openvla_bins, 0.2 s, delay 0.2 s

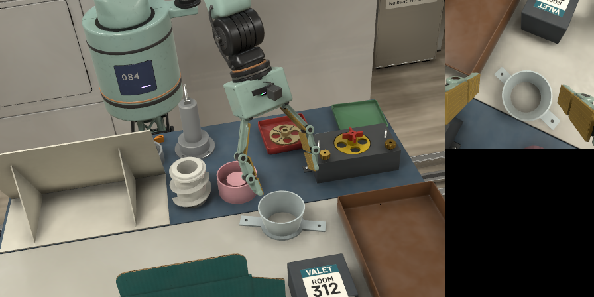R 141 61 1322, 32 91 25, -90 38 -23, 130. Camera 1037, -10 -77 -63

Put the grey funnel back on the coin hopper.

128 133 130 127 126 128 189
